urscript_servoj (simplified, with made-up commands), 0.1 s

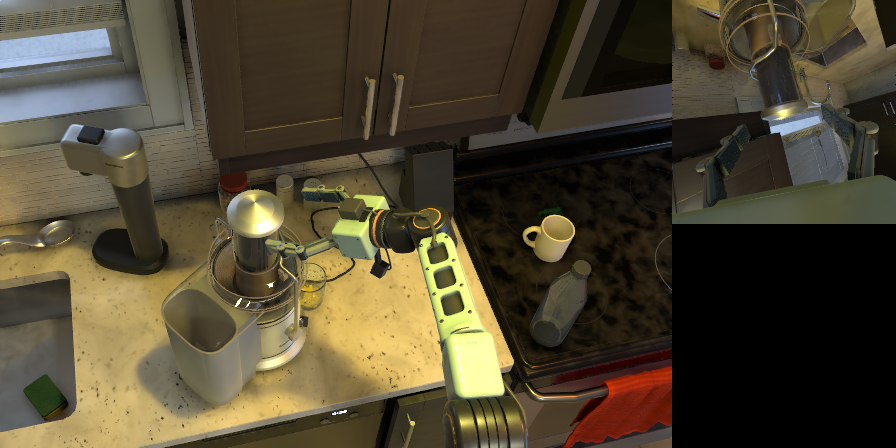R joints -10 3 -20 101 -111 -56 91, 591 132 472, 59 68 -44, -75 66 1, 119. Torso joints 429. Base. Camera -203 305 1553, 57 -18 -80, -25 -97 5
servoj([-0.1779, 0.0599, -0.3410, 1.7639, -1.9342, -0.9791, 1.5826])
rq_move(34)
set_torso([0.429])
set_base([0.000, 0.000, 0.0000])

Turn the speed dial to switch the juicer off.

servoj([-0.1023, 0.0890, -0.3905, 1.8322, -1.9061, -1.1263, 1.4965])
rq_move(107)
set_base([0.000, 0.000, 0.0001])
